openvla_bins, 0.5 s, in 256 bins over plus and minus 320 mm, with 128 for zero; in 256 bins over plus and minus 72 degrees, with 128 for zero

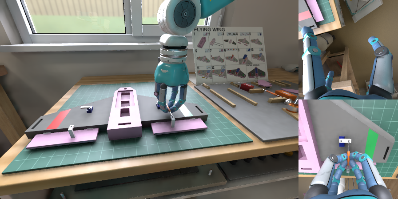R 53 21 354, -1 87 49, 83 29 -49, 7, tips 0 -10 124, 11 0 123, 0 11 124, -11 0 123. L -373 -7 93, -1 88 47, 64 36 -68, 122, tips 0 68 123, 93 0 111, 0 -68 123, -96 0 109. Base. Head -26 28. Camera 233, 0 -89 -46

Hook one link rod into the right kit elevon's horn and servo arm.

128 128 128 128 128 128 32 128 124 129 132 128 129 128 132 129 124 128 129 128 128 128 128 128 128 246 128 128 128 128 128 128 128 128 128 128 128 128 128 128 128 128 128
